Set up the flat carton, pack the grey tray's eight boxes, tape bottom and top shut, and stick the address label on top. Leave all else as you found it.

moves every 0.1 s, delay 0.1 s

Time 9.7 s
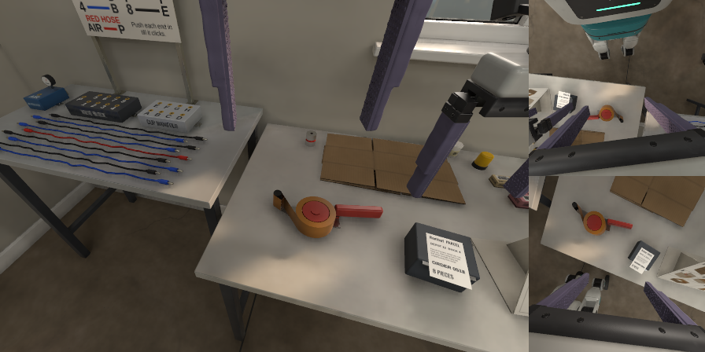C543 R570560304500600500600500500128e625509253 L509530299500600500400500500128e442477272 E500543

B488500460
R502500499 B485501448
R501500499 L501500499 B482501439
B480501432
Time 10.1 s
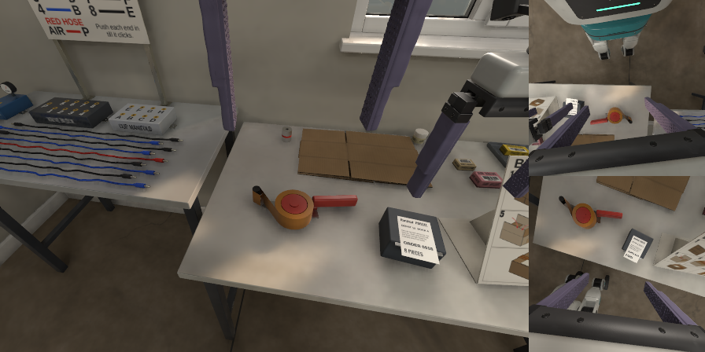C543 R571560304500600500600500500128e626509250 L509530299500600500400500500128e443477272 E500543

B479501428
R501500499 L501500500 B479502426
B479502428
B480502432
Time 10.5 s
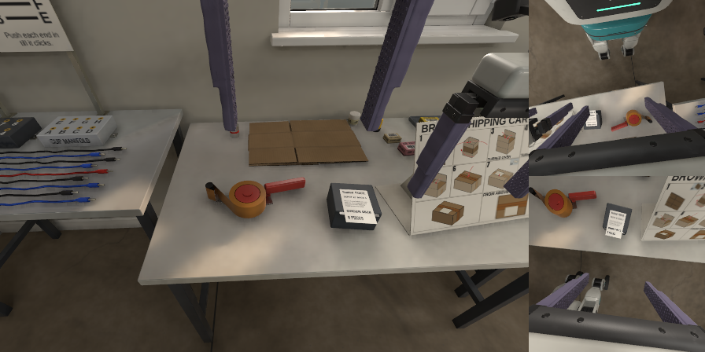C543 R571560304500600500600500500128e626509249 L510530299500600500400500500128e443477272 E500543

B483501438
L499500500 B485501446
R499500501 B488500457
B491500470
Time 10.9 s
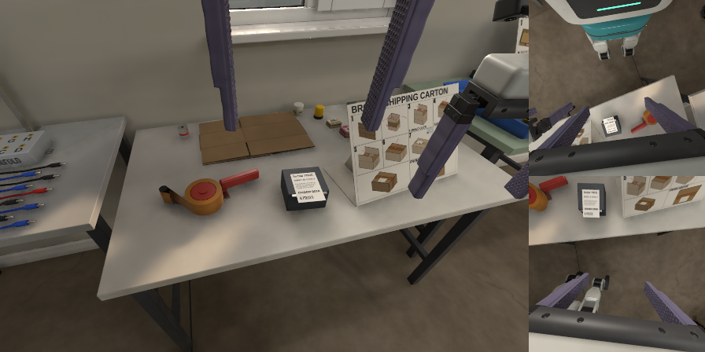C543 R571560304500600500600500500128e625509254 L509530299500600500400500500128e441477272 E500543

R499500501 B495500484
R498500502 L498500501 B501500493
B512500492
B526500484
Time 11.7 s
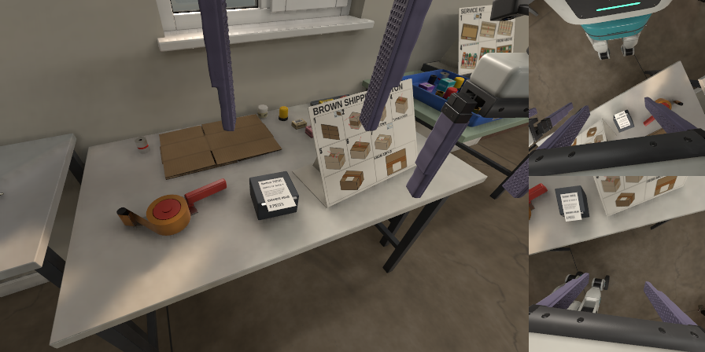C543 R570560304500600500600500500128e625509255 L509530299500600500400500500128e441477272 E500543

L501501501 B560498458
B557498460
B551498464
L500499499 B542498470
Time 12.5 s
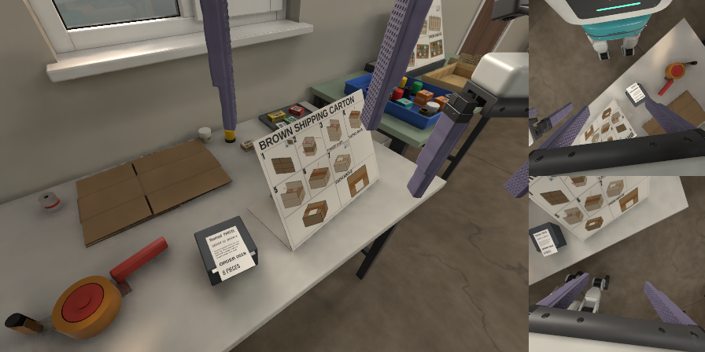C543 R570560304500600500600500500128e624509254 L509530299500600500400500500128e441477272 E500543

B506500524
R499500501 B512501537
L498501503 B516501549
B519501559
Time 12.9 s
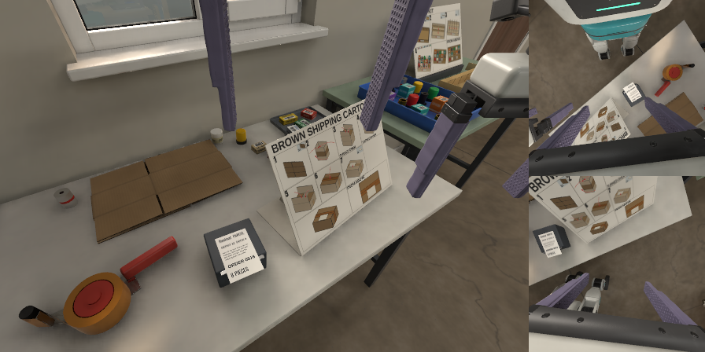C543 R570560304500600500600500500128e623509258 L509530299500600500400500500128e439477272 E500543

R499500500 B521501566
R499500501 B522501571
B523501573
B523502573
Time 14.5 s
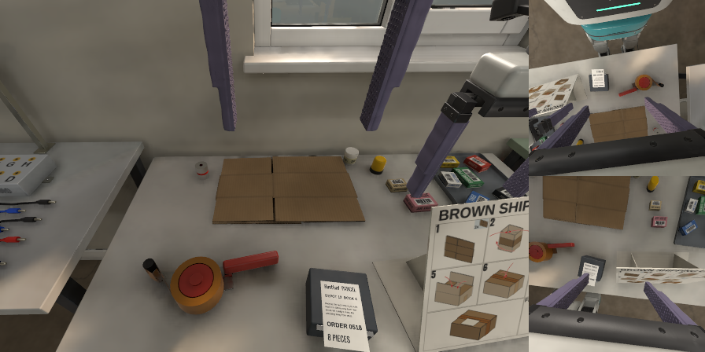C543 R570560304500600500600500500128e624509255 L509530299500600500400500500128e441477272 E500543

L481508519504494504486
L468515532505489506500
L457521542507485508474
L451525546509483509500e487503503
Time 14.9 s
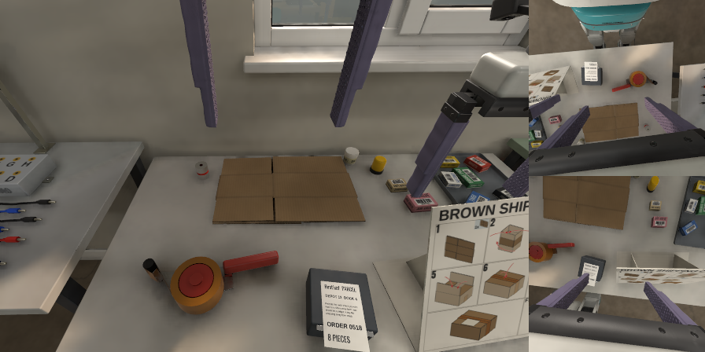C543 R570560304500600500600500500128e624509255 L499535310492600506401493488112e436479274 E500543

L451528545510481510484
L452532541511479511500
L455538539512477511480
L461545534514475510500
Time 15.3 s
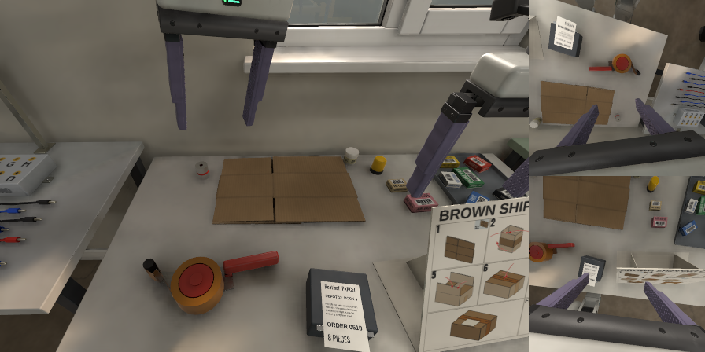C543 R570560304500600500600500500128e624509255 L475551331472594516414482453066e433482276 E500543

L469551528514474508494e512512512
L483557518514473505500e514521518
L495561509514471502500e515531523
L507564497512471499500e515537524
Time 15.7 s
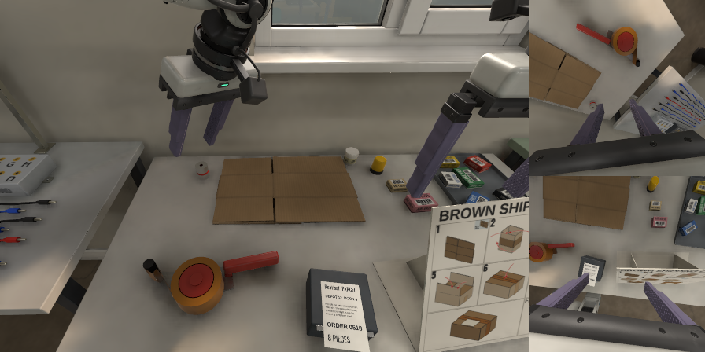C543 R570560304500600500600500500128e624509255 L466575340456588519443489419060e439492284 E500543

L516563486510471497500e518536520
L522560475508470495500e521532515
L525557468505470494500e521529511
L526552461502469495500e514534511
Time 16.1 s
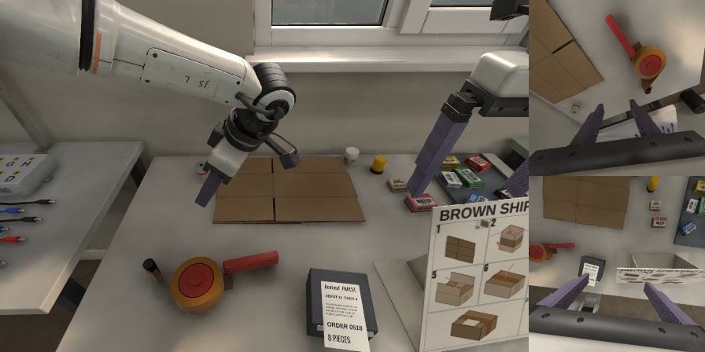C543 R570560304500600500600500500128e624509255 L475602330455589508485501401060e448506291 E500543

L524545459500470496500e508535510
L519533466499477497500
L513520476499485498500
L507509487499492498500
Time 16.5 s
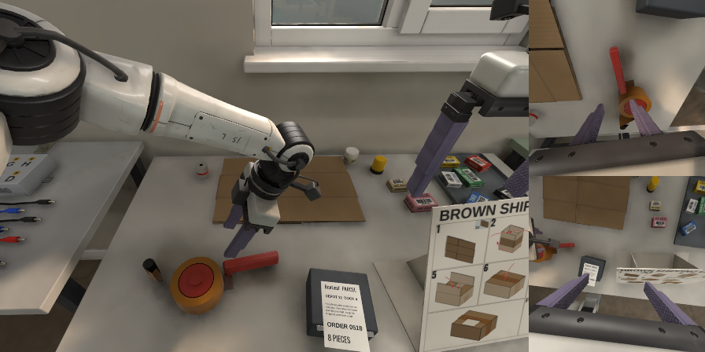C543 R570560304500600500600500500128e624509255 L483617315458590492520501402060e452518294 E500543

L502503496
hold
hold
L500508500
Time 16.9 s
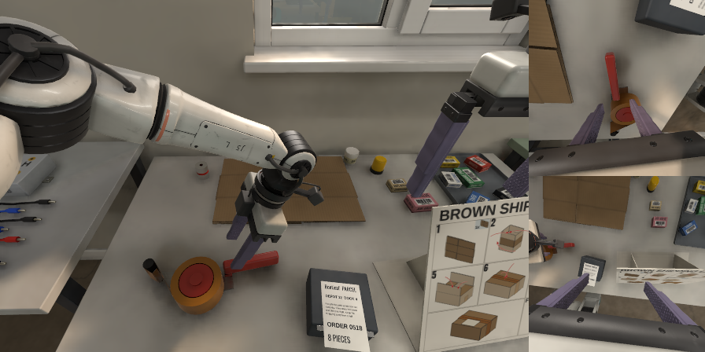C543 R570560304500600500600500500128e624509255 L484617314459591491522500403060e451519295 E500543

L500517500
L500528500e502525504
L501536500e501533504
L500535500e501533503
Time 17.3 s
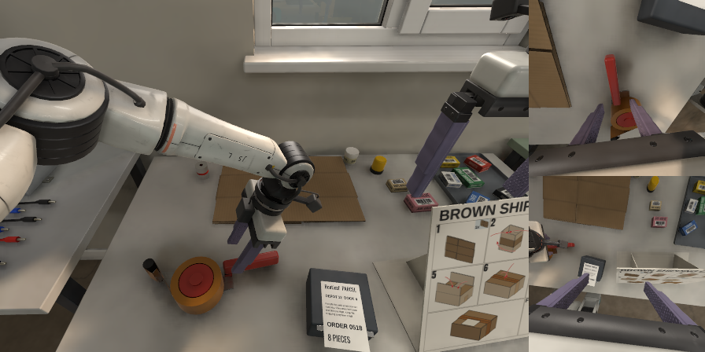C543 R570560304500600500600500500128e624509255 L484627314459591490522500403060e452528296 E500543

L500528500e500527502
L500520500e500518500
L500512500e501510500
L500505500
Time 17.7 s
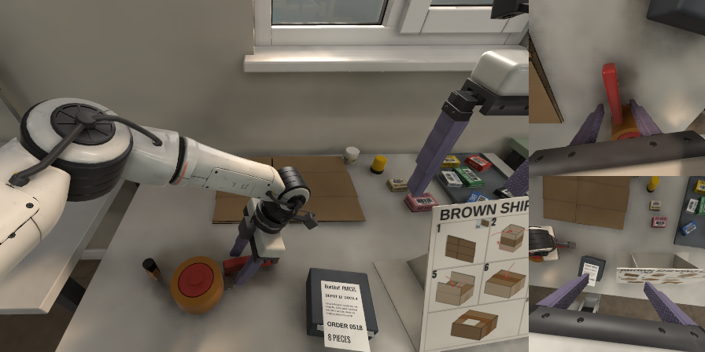C543 R570560304500600500600500500128e624509255 L484638314459591490522500403060e453537296 E500543

L500502500
hold
L500500500500500500460
L500500500500500500460
L500500500500500500460
hold
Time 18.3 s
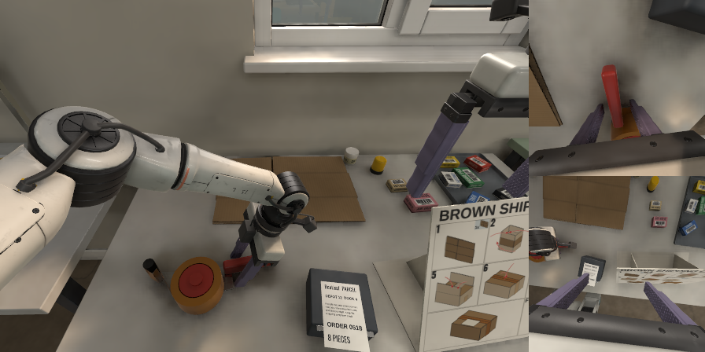C543 R570560304500600500600500500128e624509255 L484639314459591491522500402060e453537296 E500543

L500500500500500500460
L500500500500500500467
hold
hold
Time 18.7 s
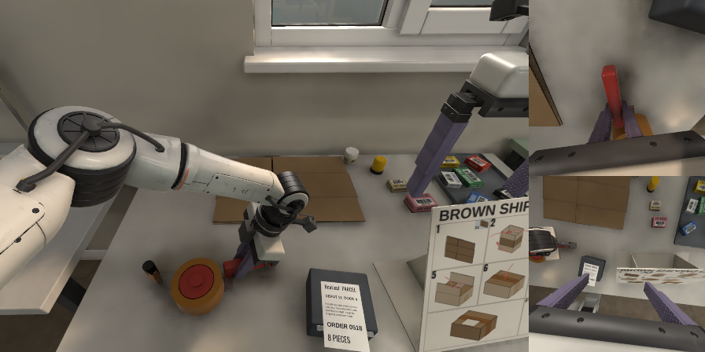C543 R570560304500600500600500500128e624509255 L484639314459591491522500402022e453537296 E500543

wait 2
L500495499
L499489499500499500500
L495480499500493501500
L492474497499485502500
L489475497499478501500
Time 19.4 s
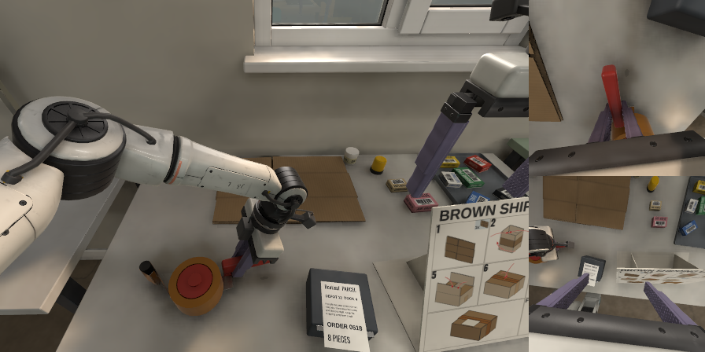C543 R570560304500600500600500500128e624509255 L483633313461591488530500404022e448533297 E500543

L486481498499473501500
L485487498499471501500
L485490499499470501500
L486493499499471501500
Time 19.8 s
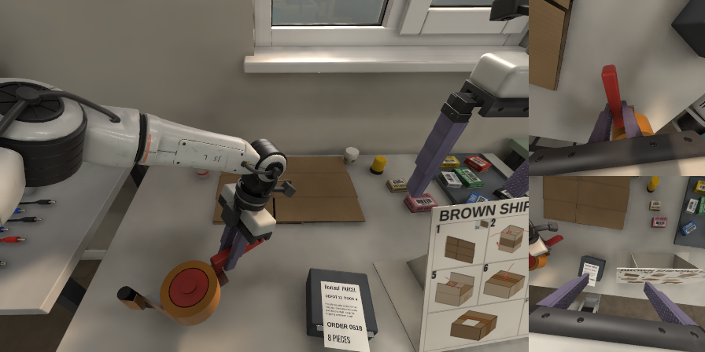C543 R570560304500600500600500500128e624509254 L476626313471591471571500429022e438530297 E500543

L486495499499471501500
L486496499499471501500
L486496499498471501500
L487497497498471501500
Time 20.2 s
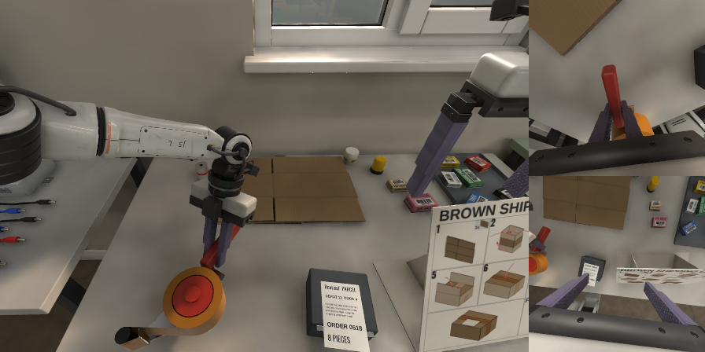C543 R570560304500600500600500500128e624509254 L470624312487591461595500468022e426530296 E500543

L487499495498471501500
L487499492498471501500e467494489
L487500489499471500500e465492487
L487501488499471500500e464495485
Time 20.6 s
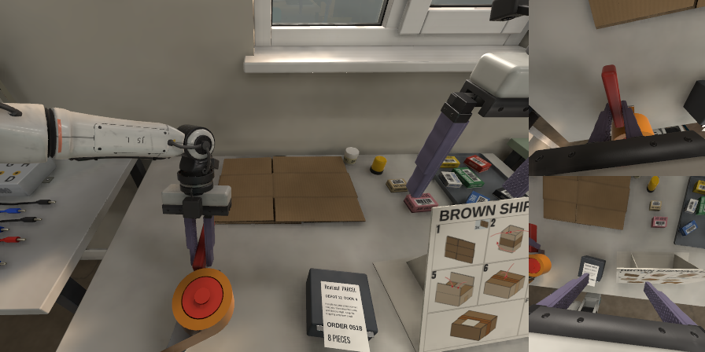C543 R570560304500600500600500500128e624509254 L464624309505591459599500513022e412528292 E500543

L487501488498471500500e464495482
L487503485498471500500e462501479
L487504482498471500500e457506473
L487507479498471499500
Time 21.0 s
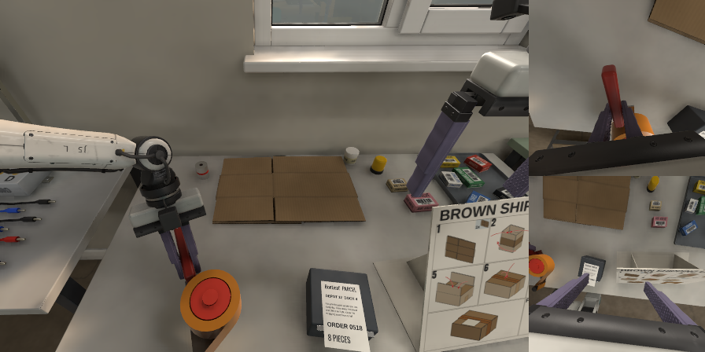C543 R570560304500600500600500500128e624509254 L458626303522591466583501556022e394528282 E500543

L487509479498471499500e461509467
L488513479498474499500e465514467
L490517482498479498500e471518470
L494518488499487498500
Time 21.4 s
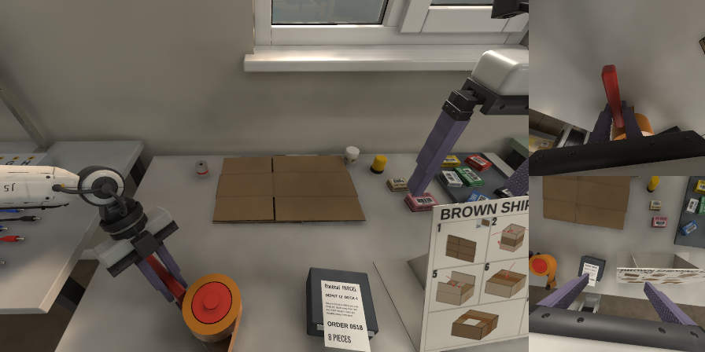C543 R570559304500600500600500500128e624509255 L454631295534591476557501582022e380533269 E500543

L497517494499494498500
L499511498499498499500
L500508499501499500528
hold
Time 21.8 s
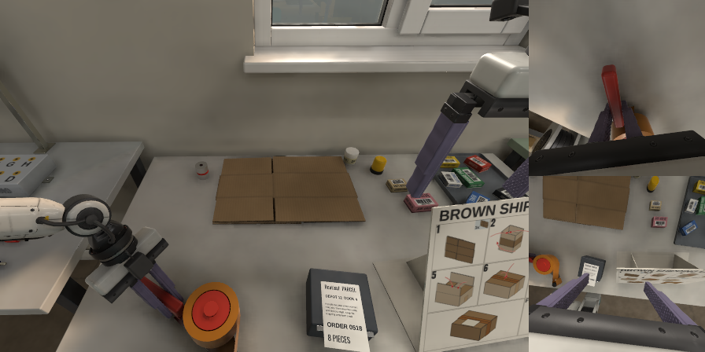C543 R570560304500600500600500500128e624509254 L452638293536591479549501587022e379536268 E500543

hold
hold
hold
hold
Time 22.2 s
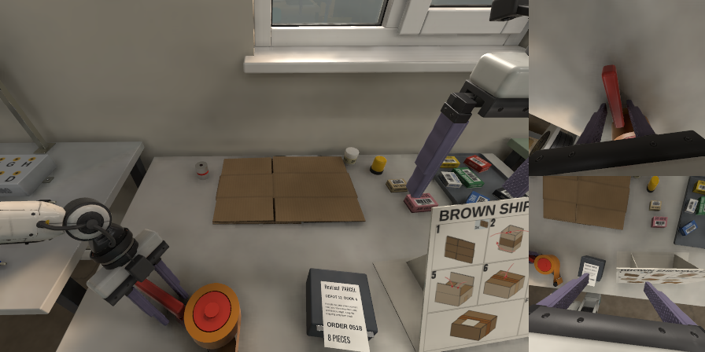C543 R570560304500600500600500500128e624509255 L452639293536591479549500587050e379536267 E500543

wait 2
L500495500
L500488500
L500478500
L500469500
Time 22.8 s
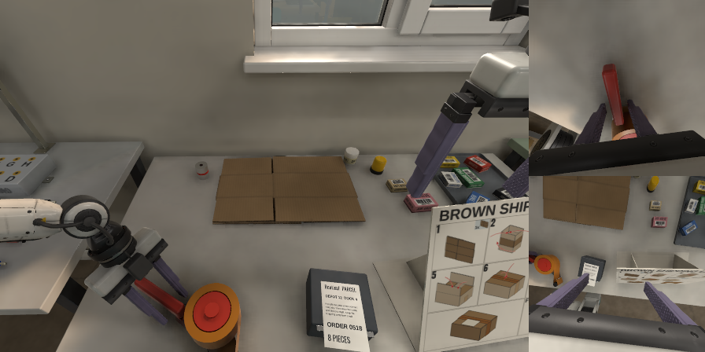C543 R570560304500600500600500500128e624509255 L452633293537591480549500587050e377534266 E500543

L500461503
L500456506
L500455512
L500459516
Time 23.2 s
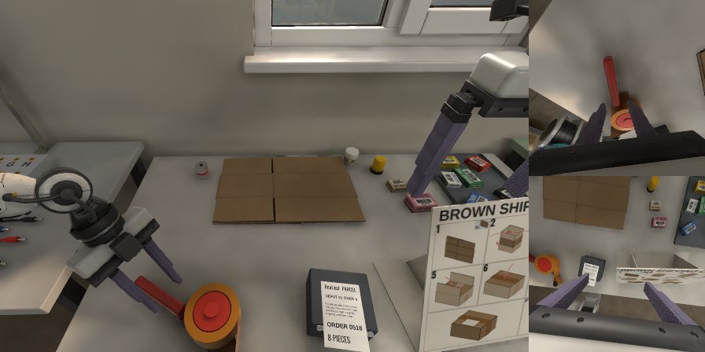C543 R570560304500600500600500500128e624509255 L452617295536591480549500587050e375528262 E500543

L500469514
L500480509
L500490505e502494502
Le502496502
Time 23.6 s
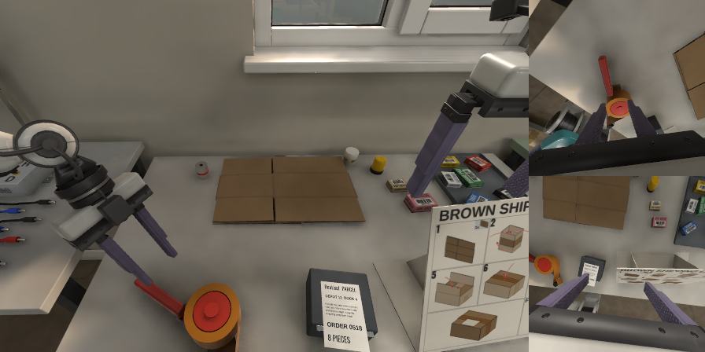C543 R570560304500600500600500500128e624509255 L452605300536591479549500587050e376524263 E500543

hold
hold
hold
L503499500500500499500
L508497501501500496500
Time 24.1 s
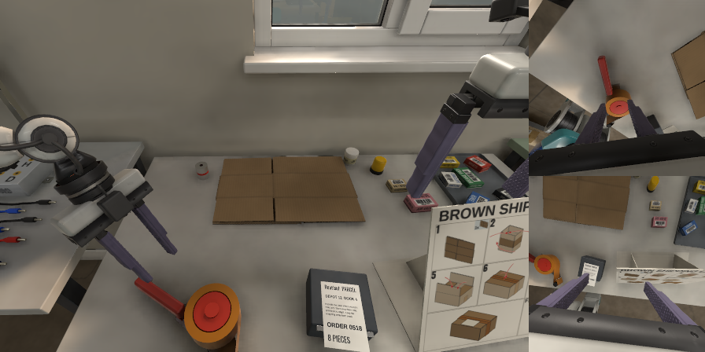C543 R570560304500600500600500500128e624509255 L452605300537591479549500587050e376524263 E500543

L516495502502501493500
L524491503502501489500e502499502
L533486506504501486500e502497502
L539480509505501483500e502500503
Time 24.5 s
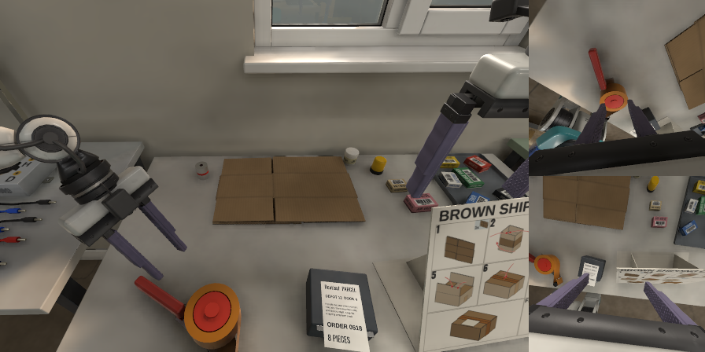C543 R570560304500600500600500500128e624509255 L461602302548586481550491586050e377524264 E500543

L543475511506500480500e502501503
L546470515508498478500e501501502
L547464519510496476500e501503502
L545459525511494476500e502502503
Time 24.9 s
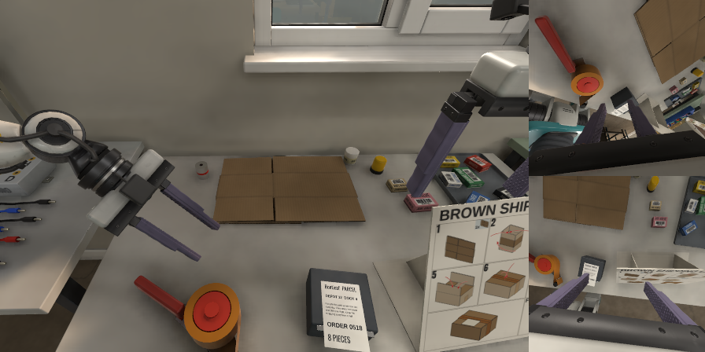C543 R570560304500600500600500500128e624509255 L480590307572569490543468585050e378524265 E500543

L540455532512490476500e502503503
L534454538512487477500e503503504
L525456544512483480500e504503505
L515460550512480484500e501504503
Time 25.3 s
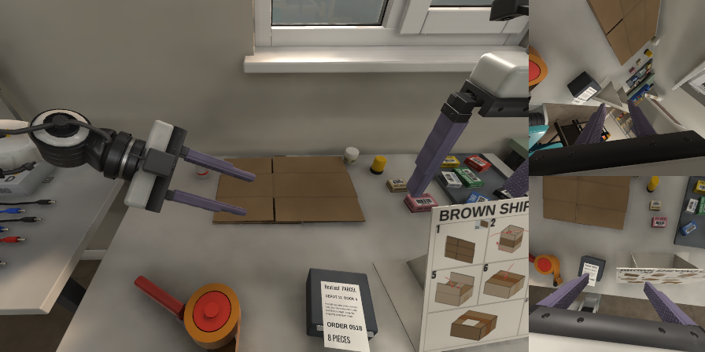C543 R570559304500600500600500500128e624509255 L498568324591538517509441580050e379524267 E500543

L504468552510477488500e501505503
L493479553508474492500e503504504
L484492551505473498500e502504504
L475507545501473504500e502505504
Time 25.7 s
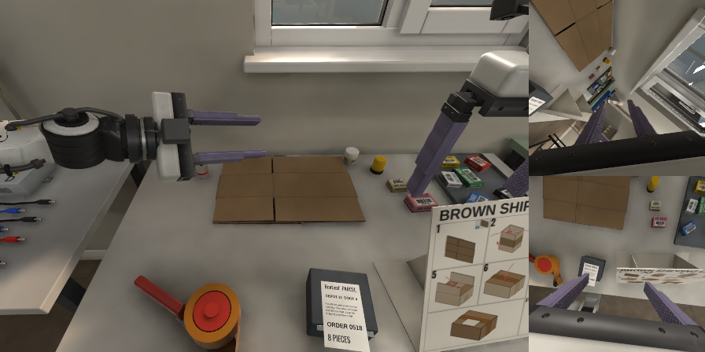C543 R570560304500600500600500500128e624509255 L496559347581524553475433569050e381526270 E500543

L468520537497475509500e504506505
L465531526494477513500e504504505
L463542513490480517500e504503505
L463545502487483520500e505502506
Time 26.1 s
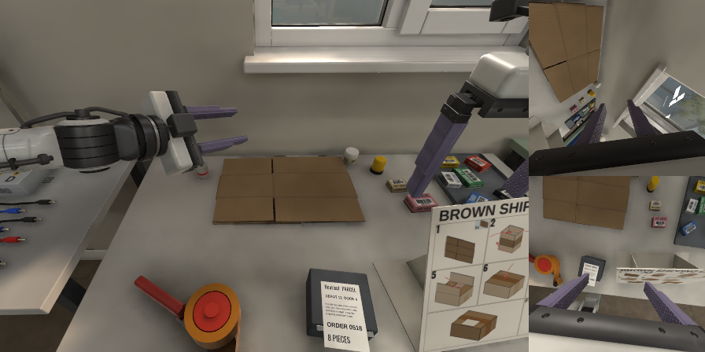C543 R570560304500600500600500500128e624509255 L484569358557538573464432564050e382527272 E500543

L467536497486487521500e509499509
L473524495486491520500e510497510
L478516491486493519500e513495512
L482514485485496518500e512494511
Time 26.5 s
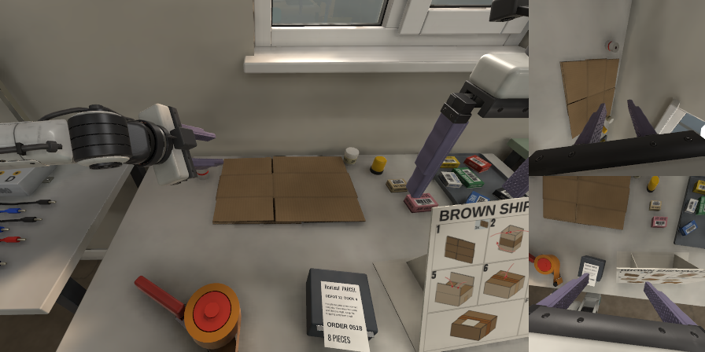C543 R570560304500600500600500500128e624509255 L470583357528566569473436572050e386527275 E500543

L485512479484499517500e511497510
L487509476484501515500e511496509
L490507474485503513500e509496507
L493505475487503511500e507498506
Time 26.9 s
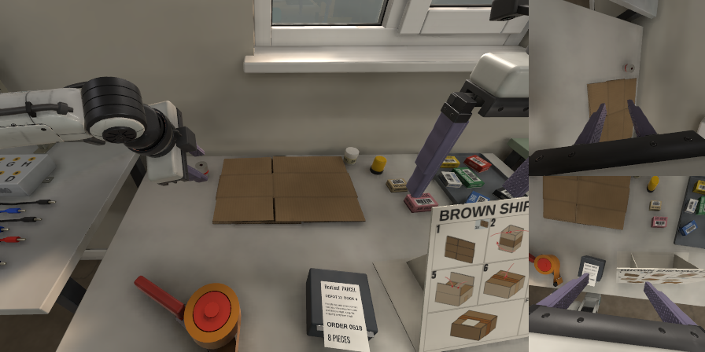C543 R570560304500600500600500500128e624509255 L463588346508587549489452587050e391525279 E500543

L495503478489503509500
L496501482490503507500
L497501486492503505500
L498500491495502503500
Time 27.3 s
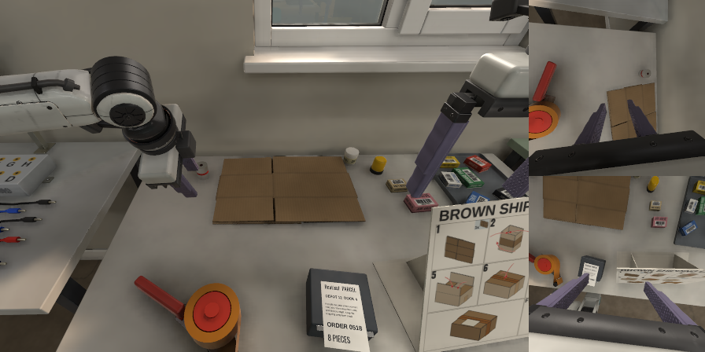C543 R570560304500600500600500500128e624509255 L461589337500593536498464593050e393524281 E500543

L499500496
hold
hold
R496505510500500499494 L503503505500500500495
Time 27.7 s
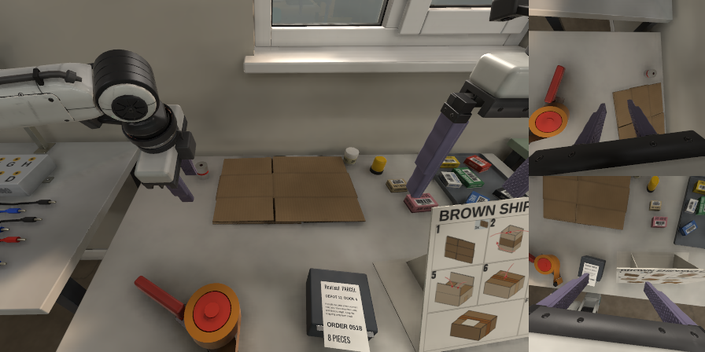C543 R570560304500600500600500500128e624509255 L461589336499594534499466594050e394523281 E500543

R491511522500500499478 L506506511500500499482
R484521536501501498500 L509511520
R479528547502501497462 L511515526501500499468
R476534550503500497500e468502537 L513518528
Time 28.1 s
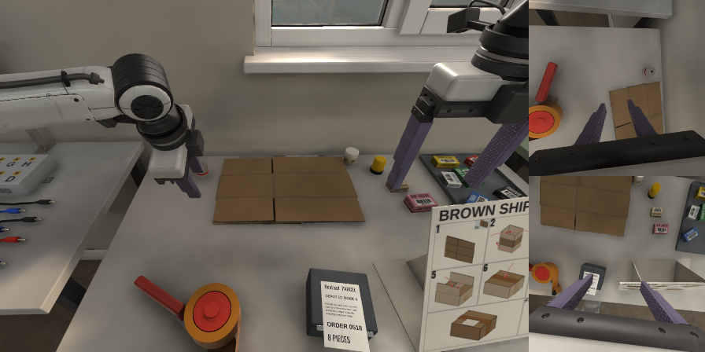C543 R564568319503600501600497499090e616509267 L465594344500594534498466594032e399526285 E500543

R474538550504500498484e468506534 L513518528502500499475
R474541548506500499500e469511531 L513519528
R473544546508499499497e470515528 L513520527502500499495
R472545545509499500500e471519525 L513521526503500499500
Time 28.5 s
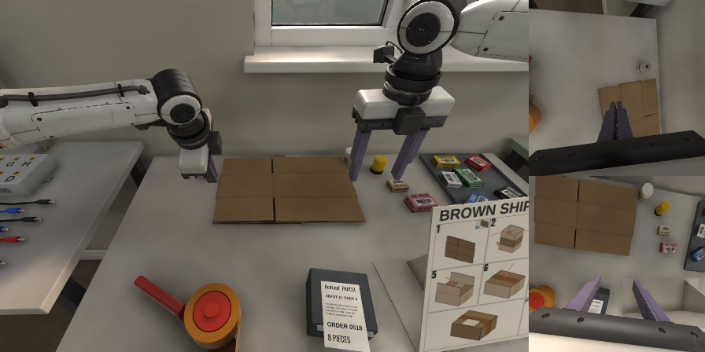C543 R551588342506599509600494499071e601513281 L471603358501593536498464593000e408531290 E500543

R472546545511500501500e473523522 L513522526503500500500
R473547545512500502500e474525519 L513523525503500501500
R474546545514500502500e475527516 L512524524503501501500
R475545546516499503500e476526513 L511525523503501501500
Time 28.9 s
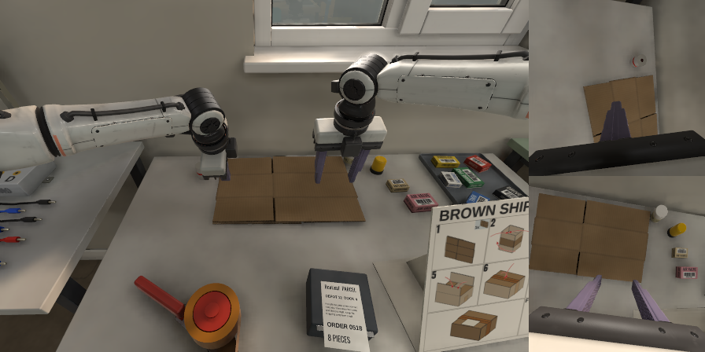C543 R540609361504597525600496498071e588524291 L477614369500592539499461592000e418537294 E500543

R476542545516498504500e478527510 L511523521503501501500
R482531536514498503500 L509518516
R487520525511499502500 L506513511502500500500
R493509513 L503506505502500500500
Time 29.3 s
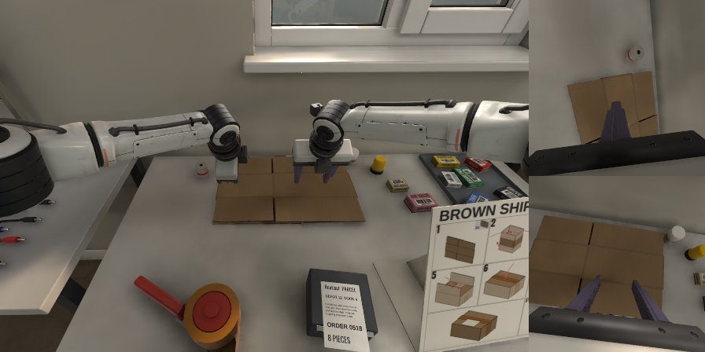C543 R532621375501591541600500500071e580534294 L480621375500591541500459591000e427543296 E500543

hold
hold
hold
L500500501
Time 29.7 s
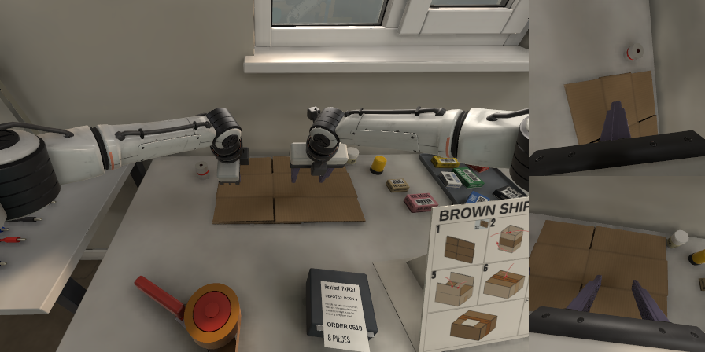C543 R532621375500591542600500500071e579535294 L480621375500591542500458591000e427543296 E500543

hold
R500505501 L500505500
R501515501 L500514500
R501525501 L501525501
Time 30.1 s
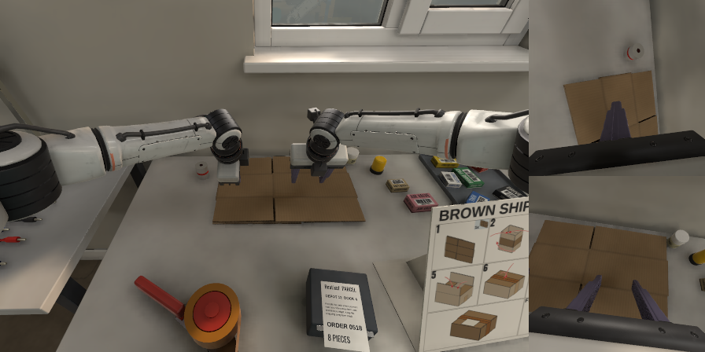C543 R533626376500591542600500500071e579537294 L480625375500591542500458591000e428544296 E500543

R501533501 L501533502
R500531501 L500531502
R499523500 L500523501
R500514498 L500514498
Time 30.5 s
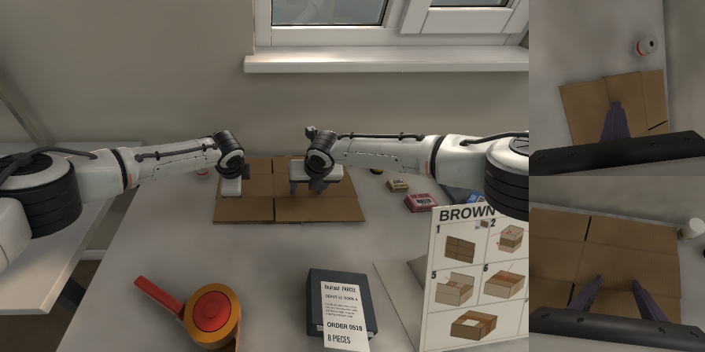C543 R533636376500590543600500500070e576544295 L480637376500591542500458591000e432552295 E500543

R501510493 L500508493
R500511485 L500506487
R500511476e511494498 L500505479
R500511471 L500505474
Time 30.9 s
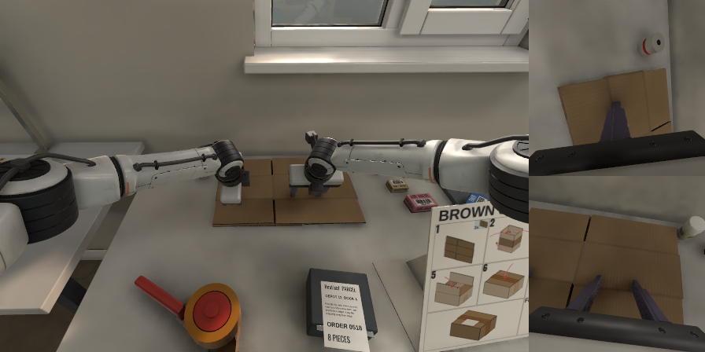C543 R532636372500589545600500500070e579542294 L480637371500590543500457590000e428552295 E500543

R500511470 L500505473e484495498
R500511470 L500505473
R501511470 L500505473
R500511470 L499505473
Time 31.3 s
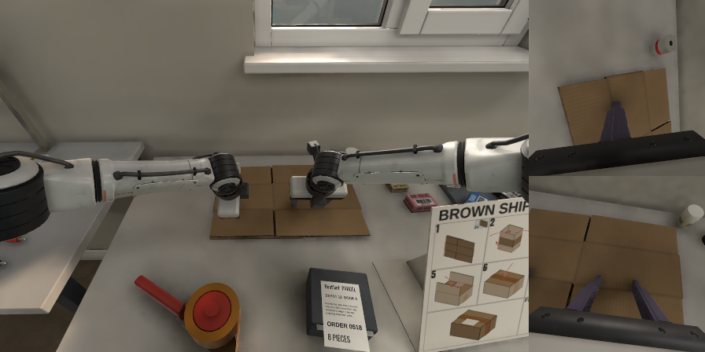C543 R532636360500589545600500500070e585539293 L480637359500590544500456590000e421550294 E500543

R498511470 L498505473
R495511471 L495505474
R491511472 L491505476
R487511475 L486505479
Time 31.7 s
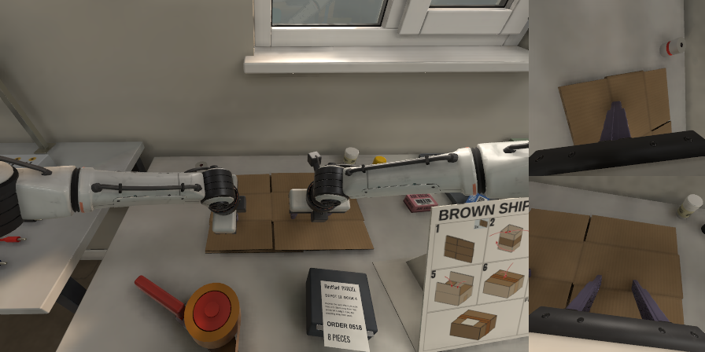C543 R529636351500589545600500500070e588538292 L477637349500590544500456590000e414550292 E500543

R482511478 L482505483
R478511483 L478505487e482496493
R475511488 L475505492e481495492
R474511491 L474505496e481496491
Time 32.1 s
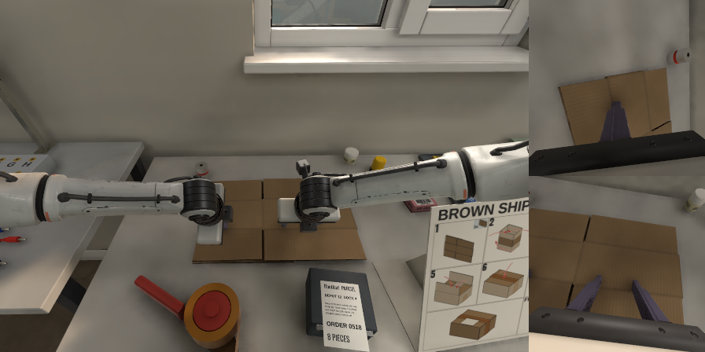C543 R522636346501590544600500499070e582539294 L469638345501590543500457590000e405548289 E500543

R475511494498500501500 L475505498
R479508495 L479502499499500501500
R486502496 L486496499
R493496498e494493502 L493489500499500501500
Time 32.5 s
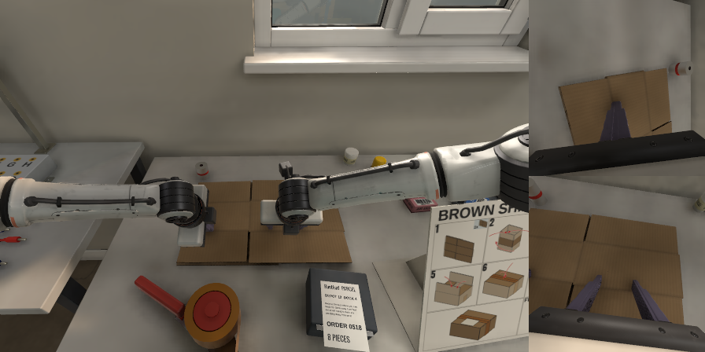C543 R514636345501590543600500499070e577540295 L461637344501591542500458591000e399547285 E500543

R498489499e499489501 L498484501
R500487500e502492500 L499487500
R500493500
L500500500
